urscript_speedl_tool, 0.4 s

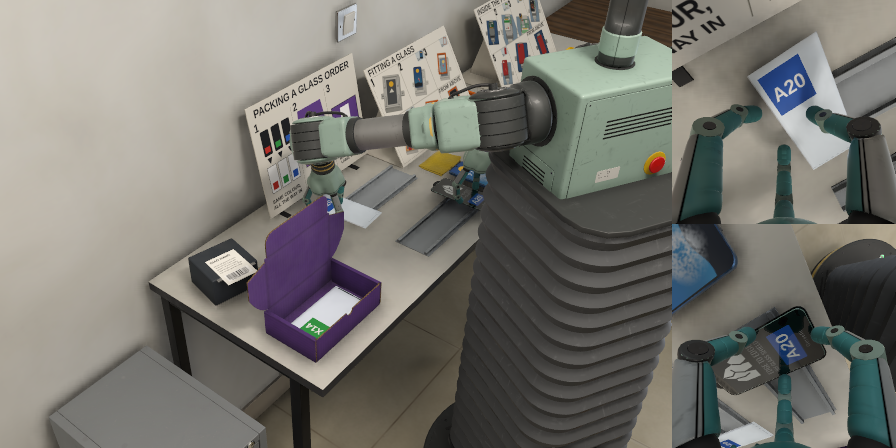R 364 1080 1583, 0 100 0, -14 0 -99, 73, tips 0 -44 146, 38 21 146, -40 24 146. L -15 1106 1554, 12 98 17, 55 -21 81, 57, tips 0 37 147, 32 -18 147, -31 -18 147. Base. Camera 1134, 0 60 80, 100 0 0

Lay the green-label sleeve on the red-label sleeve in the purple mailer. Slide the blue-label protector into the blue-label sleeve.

speedl(in_tool([0.000, 0.000, 0.000, 0.00, 0.00, 0.00]), a=5) # right
rq_move(150) # right
set_thumb([0.000, 0.000, 0.000]) # right
set_index([0.000, 0.000, 0.000]) # right
set_middle([0.000, 0.000, 0.000]) # right
speedl(in_tool([0.010, 0.010, 0.004, 0.01, -0.01, 0.11]), a=5) # left
rq_move(103) # left
set_thumb([0.000, 0.034, 0.000]) # left
set_index([0.029, -0.016, 0.000]) # left
set_middle([-0.029, -0.016, -0.001]) # left
set_base([0.000, 0.000, 0.000])
